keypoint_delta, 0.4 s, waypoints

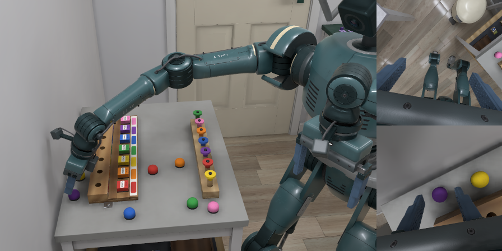R -327 764 858, -37 93 3, 13 1 99, 53. L 259 511 572, 0 100 0, -64 0 77, 110. Base. Camera 819, 0 55 83, 100 0 0

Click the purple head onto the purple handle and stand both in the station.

R499519510517499478484500479 L500500500 B500500500
